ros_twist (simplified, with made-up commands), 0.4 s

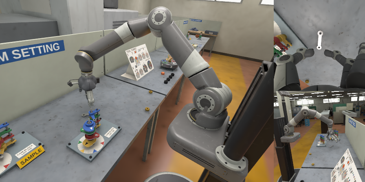R 666 141 958, 3 -2 -100, 88 -47 3, 29, tips 0 -28 158, 30 124 157, 0 25 160, -30 125 157. Base. Camera 37 608 1482, 47 -73 -50, -81 -58 9

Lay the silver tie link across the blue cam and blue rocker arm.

twist: {linear: {x: 0.009, y: -0.006, z: -0.078}, angular: {x: 0.00, y: 0.02, z: -0.05}}
gripper: {position: 0.029}
thumb: {thumb_x: 0.000, thumb_y: 0.000, thumb_z: 0.000}
index: {index_x: 0.000, index_y: 0.000, index_z: 0.000}
middle: {middle_x: 0.000, middle_y: 0.000, middle_z: 0.000}
ring: {ring_x: 0.000, ring_y: 0.000, ring_z: 0.000}
cmd_vel: {linear: {x: 0.000, y: 0.000}, angular: {z: 0.000}}
